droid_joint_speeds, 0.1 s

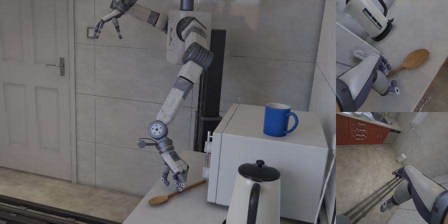R joints 110 22 -83 118 -104 97 -86, 451 0 514, 0 0 -100, 100 0 0, 96, tips 15 -12 123, 21 106 124, 4 106 125, -13 107 122, -28 104 102. L joints 38 74 -98 63 64 -53 139, 247 727 19, 0 0 -100, 57 -82 0, 23, tips 16 -19 107, 17 -71 108, 6 -44 74, -10 -40 67, -21 -39 60. Torso joints 888. Base. Camera 538 1905 636, -21 -94 -26, -98 20 5

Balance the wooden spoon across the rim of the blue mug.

[0.00, 0.00, 0.00, -0.01, 0.00, 0.00, -0.01, 0.00, 0.000, 0.000, 0.000, 0.000, 0.000, 0.000, 0.000, 0.000, 0.000, 0.000, 0.000, 0.000, 0.000, 0.000, 0.000, -0.04, 0.01, -0.01, -0.05, 0.01, 0.08, -0.07, 0.81, -0.006, 0.010, -0.001, -0.002, 0.010, -0.002, 0.000, 0.000, 0.000, 0.000, 0.000, 0.000, 0.000, 0.000, 0.000, 0.000, 0.000, 0.000, 0.00]
